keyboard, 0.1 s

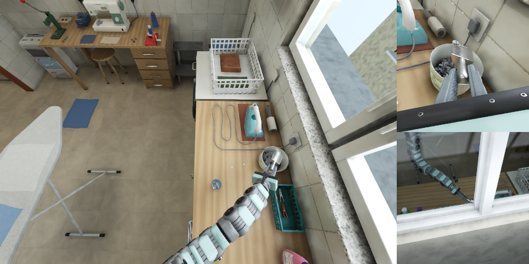R 401 829 207, 63 45 63, 77 -50 -40, 21. Base. Camera 974, 0 89 46, 100 0 0

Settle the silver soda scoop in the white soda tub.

> r1 x21
